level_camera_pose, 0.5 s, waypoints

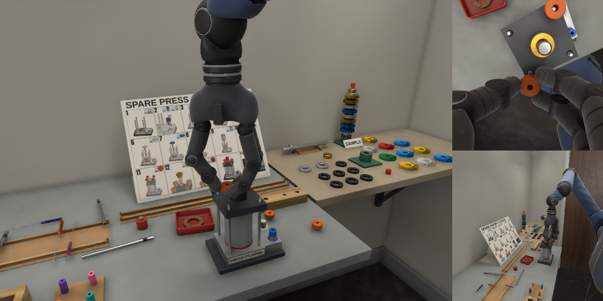R -6 245 468, 0 100 0, 99 0 -17, 13, tips 0 -19 176, 15 18 178, -15 16 178. Base. Camera 1234, -1 36 93, 100 2 0
R498561367500600500599500483013t500500500i500500500m500500500 B500500500

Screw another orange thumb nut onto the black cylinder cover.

R499568367500600500598500481001t500511496i500490496m500492497
